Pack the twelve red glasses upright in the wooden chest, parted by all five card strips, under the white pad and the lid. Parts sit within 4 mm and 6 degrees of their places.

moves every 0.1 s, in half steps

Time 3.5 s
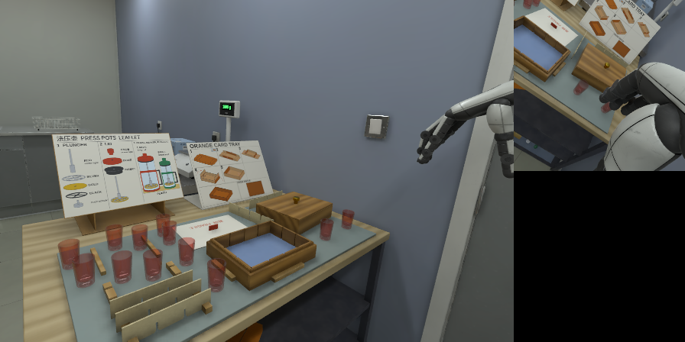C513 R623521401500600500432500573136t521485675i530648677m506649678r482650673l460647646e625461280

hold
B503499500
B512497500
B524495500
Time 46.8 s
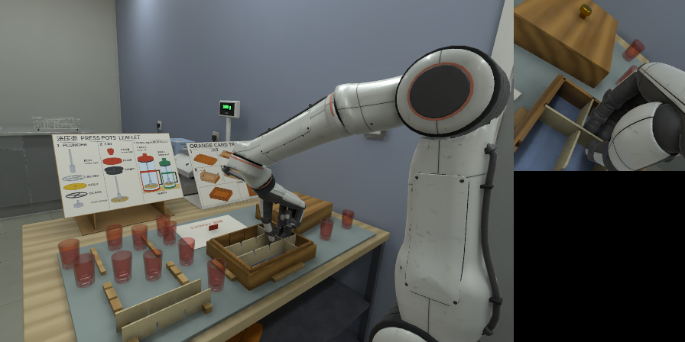C513 R521591434503600503576496565009t520551677i534582678m509582678r486559582l469558575e561491335

R502498499i500502500m500502500r500498510l501497508
Rl500499504
Rr500499506
R501498497r500500503l500500502
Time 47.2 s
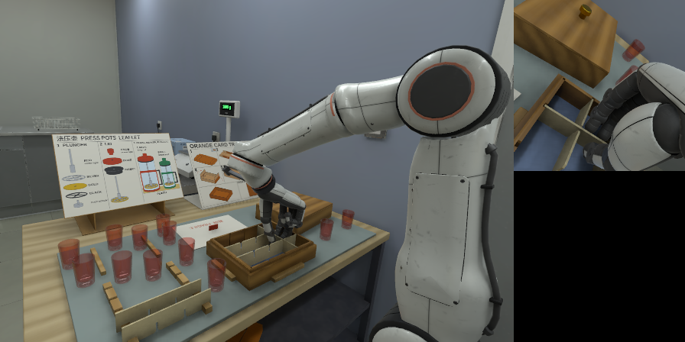C513 R521591434503600503576496565012t521550677i534583678m509583678r486557591l469556580e561491335

Rr500500503
Rr500500502l501500502
Rl501500502
Rl501500502
R500492500l500500502
R500478500l500499502
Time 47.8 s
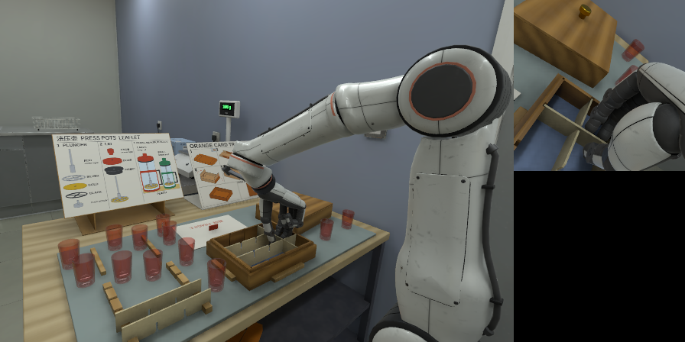C513 R521591434503600503576496565012t521550677i534583678m509583678r486557593l470556584e561491334

R499456498
R498434496
R490422487
R478426475
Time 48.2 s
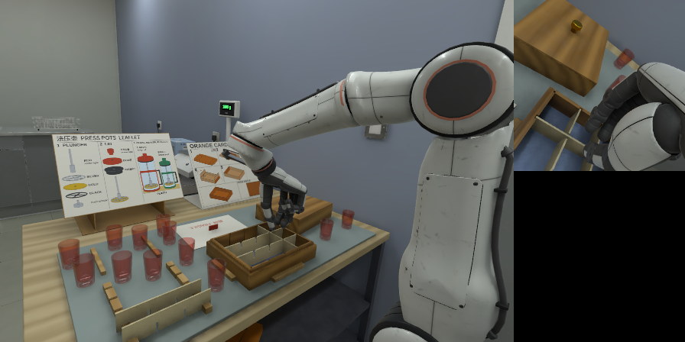C513 R520578432503600503576496565012t521550677i534583678m509583678r486557593l469555585e564491331

R471442469500494500500
R474466470497482499500
R477482473497472499500
R475490472498468501500
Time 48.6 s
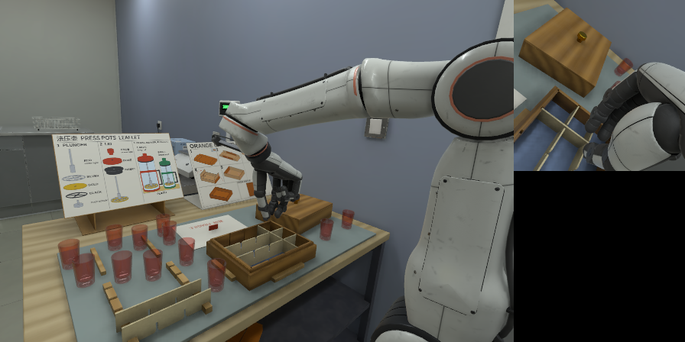C513 R514569426504600503567496574012t521550677i534583678m509583678r486557593l469555585e568491327

R470492465499466503500
R461496456498464501500
R456498449498464501500
R452498444499464503500
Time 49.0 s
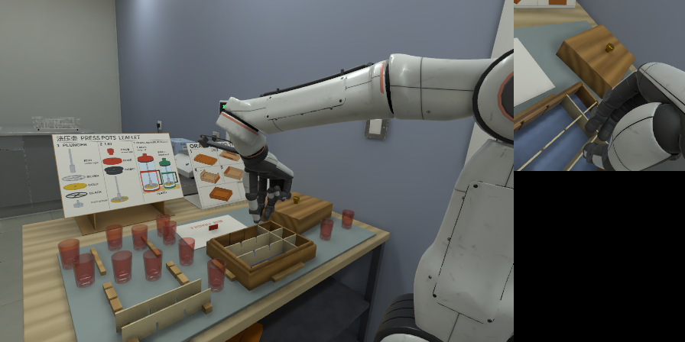C513 R506568417503600503545496589012t521550677i534583678m509583678r486557593l469555585e575491322

R452498444497462503500
R452500444496462502500
R450500445498464501500
R450500445499464503500
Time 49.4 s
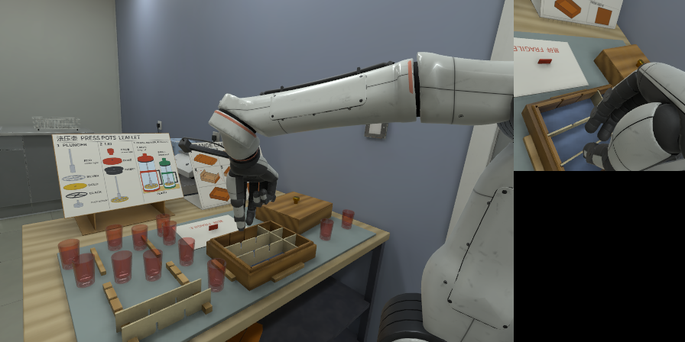C513 R495568404502600503518496598012t521550677i534583678m509583678r486557593l469555585e582493320

R450500445497464503500
R452500444496464502500
R453500446496464502500
R450500445497464503500
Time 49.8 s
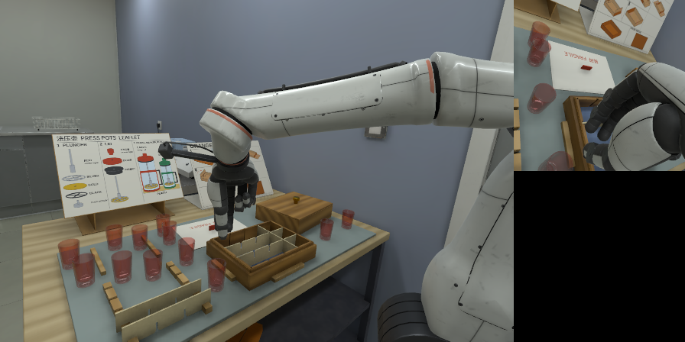C513 R484568392502600503491497600012t521550677i534583678m509583678r486557593l469555585e586493320

R450498445497464503500
R450498445496464502500
R453500446496464502500
R454502450497464503500
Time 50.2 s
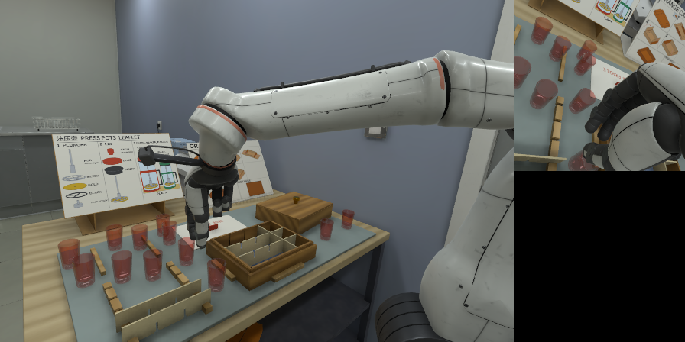C513 R473568380501600502464498593012t521550677i534583678m509583678r486557593l469555585e588493322

R462502458497462503500
R471504469496464502500
R472512471496468502500
R468524466497474503500
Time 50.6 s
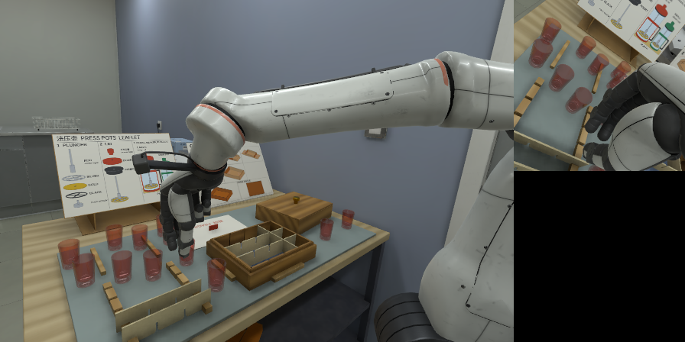C513 R465569372501600501440499580012t521550677i534583678m509583678r486557593l469555585e588493323

R470544465497482503500
R474566470
R483568481
R494552492
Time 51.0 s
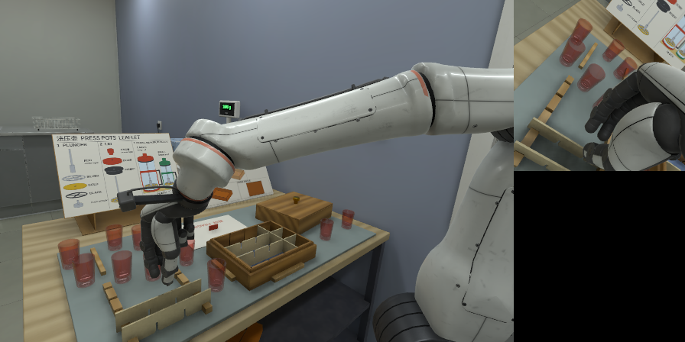C513 R459581365500600501434500575012t521550677i534583678m509583678r486557593l469555585e583492325

R501530497
R500512500
hold
hold
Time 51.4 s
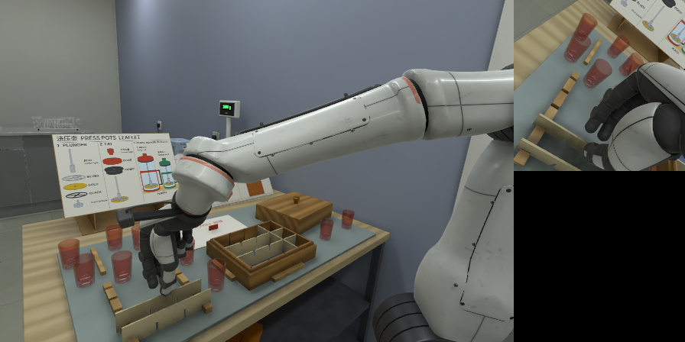C513 R459586365500600500434499575012t521550677i534583678m509583678r486557593l469555585e582492325

hold
hold
hold
R502500504
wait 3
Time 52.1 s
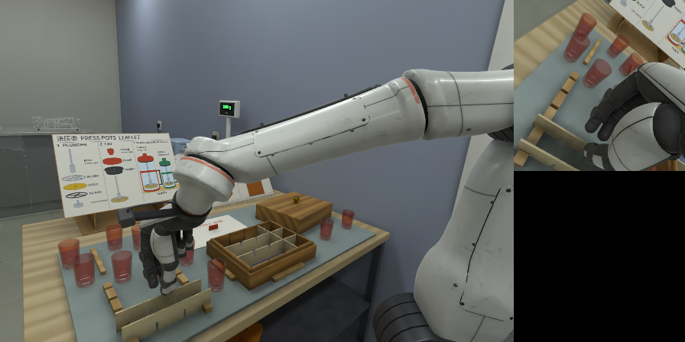C513 R459586365499600500434499575012t521550677i534583678m509583678r486557593l469555585e582492325

R502508499
R502518499
R503524501
R503526501t500503500i500498500m500497500
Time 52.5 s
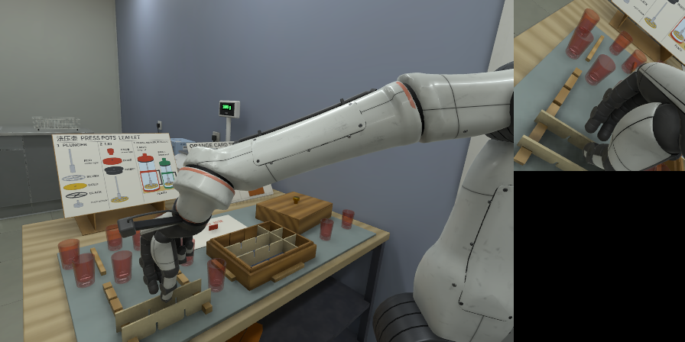C513 R459590365499600500434499575012t521550677i534583678m509583678r486557593l469555585e581492325

R502526499t500505500i500496500m500495500
R500522500t500505500i500495500m500495500
Rt500505500i500495500m500495500
R503502501t500505500i500495500m500495500
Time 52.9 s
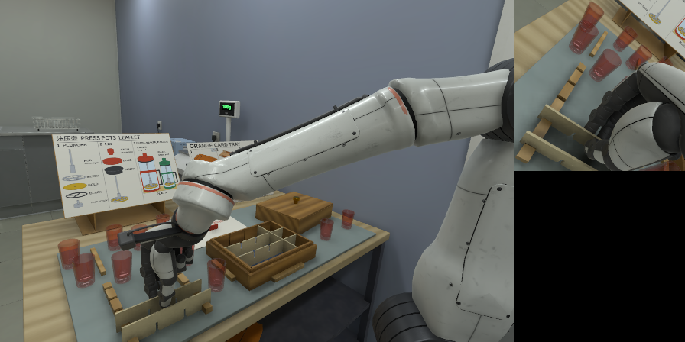C513 R459594365500600500434499575001t522555677i534578678m509577678r486557593l469555585e579492326

Rt500501500i500497500m500499500
Rt500507497i499498499m500497498r500500499l501501498
R503498501t501514494i498495497m499494496r500500496l501501496
R503486501t502519492i498492496m499492495r500500496
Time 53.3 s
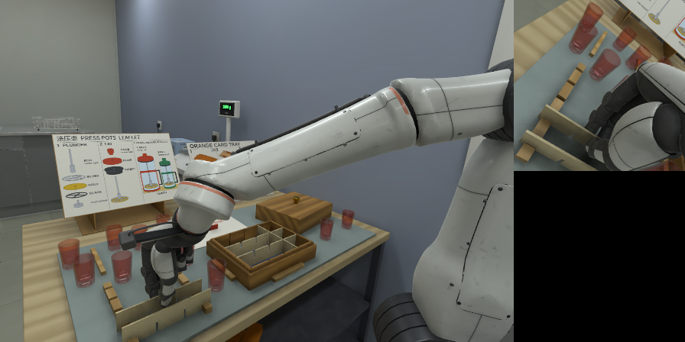C513 R459593365500600500434499575000t521557676i533576678m509577678r486557591l470556582e579492326

R501468502t502517494r500500496l501501496
R503446503m500492496r500500496l501501496
R504426505r500500496
R512418512r500501496l500501497
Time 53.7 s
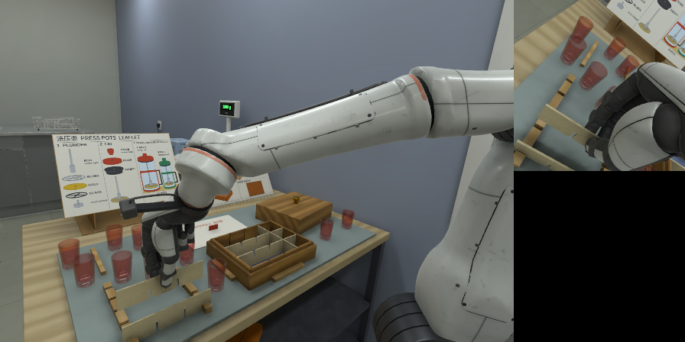C513 R460580366499600500434499575000t522557676i534576677m509576677r486557586l470557577e584492325

R518420523r500501496l500501497
R527428532
R532440539499502498500r499501496l500501497
R529458533500514500500
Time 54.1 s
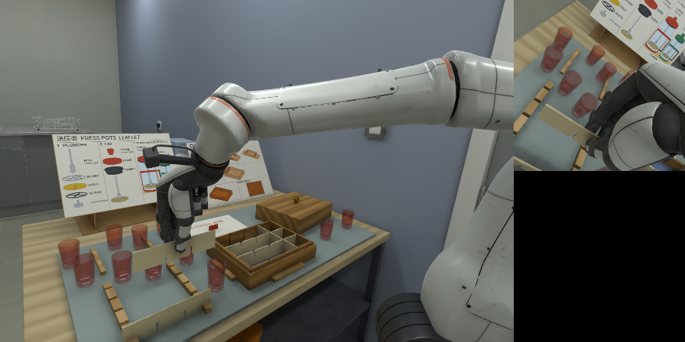C513 R466566373499600500436500577000t522557676i534576677m509576677r486559581l470559574e590494321

R521478524502526499500
R518486521502532499500r500502499l500501499
R519488524501534497500
R523490527501536497500
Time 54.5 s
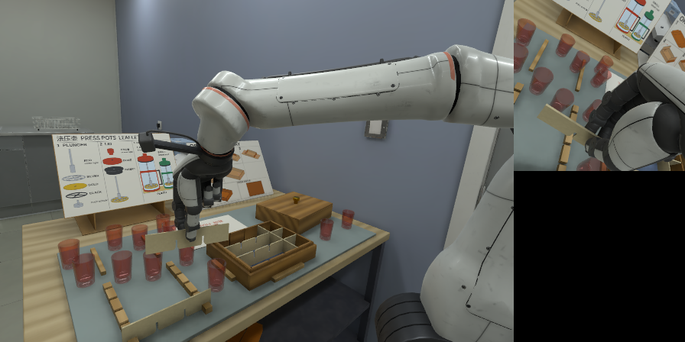C513 R470562378499600500456499590000t522557676i534576677m509576677r486560580l469560572e589494321

R526492530502536499500
R529494533504536498500
R534496538503536497500
R535498541501536497500
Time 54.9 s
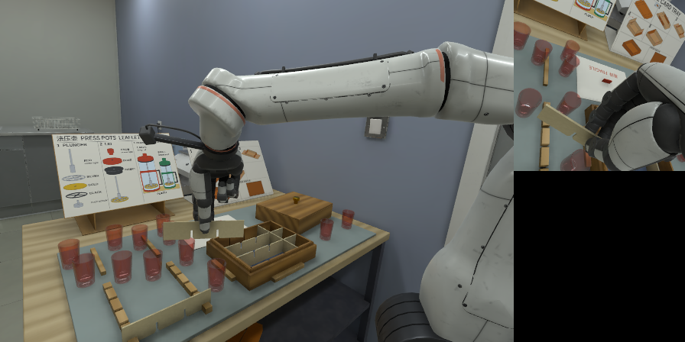C513 R477561385499600501482499598000t522557676i534576677m509576677r486560580l469560572e587493322

R538500547502536499500
R540500548504538498500
R542502547503538497500
R540502548501536497500
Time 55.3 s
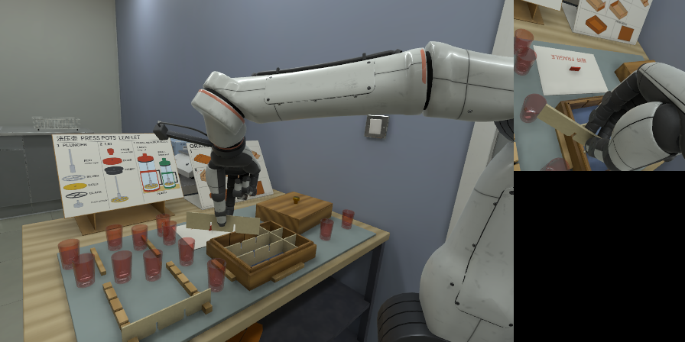C513 R486561395500600502510498599000t522557676i534576677m509576677r486560580l469560572e583493321

R540500548502536499500
R540500548504536498500
R541500550503536497500
R541502550503536497500
